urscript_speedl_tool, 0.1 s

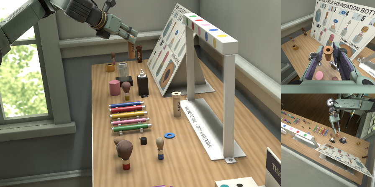R -65 302 1365, 55 53 65, 76 0 -65, 29. Camera 517, -2 36 93, 100 7 0

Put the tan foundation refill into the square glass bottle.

speedl(in_tool([0.032, -0.172, 0.086, 0.11, 0.00, -0.07]), a=5)
rq_move(203)
